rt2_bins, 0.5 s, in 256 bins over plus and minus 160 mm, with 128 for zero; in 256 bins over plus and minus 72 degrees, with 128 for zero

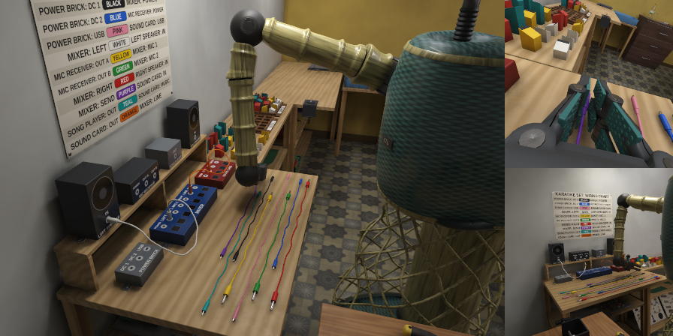R 485 -416 50, -37 -84 -38, -91 41 -1, 9. Base. Camera 741 909 762, -14 -87 -46, -99 15 2

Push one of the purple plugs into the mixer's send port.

0 168 157 185 146 77 112 244 128 128 128
